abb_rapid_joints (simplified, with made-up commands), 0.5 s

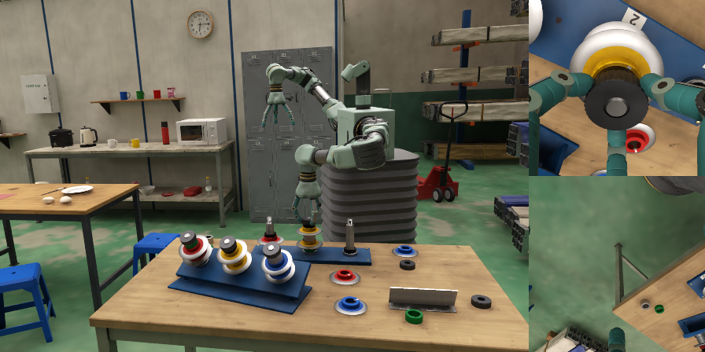R joints -28 133 56 112 -85 111 107, 373 -256 463, 0 0 -100, 0 100 0, 142, tips 0 -82 147, 71 41 147, -71 41 147. L joints 85 72 -98 135 -131 99 -104, 332 322 149, 0 0 -100, -75 -67 0, 44, tips 0 29 146, 26 -15 146, -27 -15 146. Torso joints 440. Base. Camera 595 1781 647, -7 -97 -21, -100 8 -5
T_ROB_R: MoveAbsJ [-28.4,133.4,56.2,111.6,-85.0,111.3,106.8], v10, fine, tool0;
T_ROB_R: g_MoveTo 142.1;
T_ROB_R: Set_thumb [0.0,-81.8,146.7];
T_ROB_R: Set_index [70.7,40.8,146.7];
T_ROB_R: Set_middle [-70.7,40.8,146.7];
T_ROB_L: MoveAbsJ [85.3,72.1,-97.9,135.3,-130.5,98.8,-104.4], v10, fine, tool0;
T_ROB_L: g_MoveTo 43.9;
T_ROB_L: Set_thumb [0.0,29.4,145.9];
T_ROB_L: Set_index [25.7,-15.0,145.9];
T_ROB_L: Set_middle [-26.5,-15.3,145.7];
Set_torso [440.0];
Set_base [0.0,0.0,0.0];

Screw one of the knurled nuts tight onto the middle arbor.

T_ROB_R: MoveAbsJ [-28.4,133.3,56.2,111.7,-85.0,111.3,106.9], v10, fine, tool0;
T_ROB_L: MoveAbsJ [91.5,71.6,-104.9,135.2,-128.7,96.4,-168.5], v60, fine, tool0;
T_ROB_L: g_MoveTo 29.0;
T_ROB_L: Set_thumb [0.0,8.1,137.0];
T_ROB_L: Set_index [-0.5,-0.5,132.8];
T_ROB_L: Set_middle [-1.1,-0.7,133.2];
Set_base [-0.1,0.1,0.0];
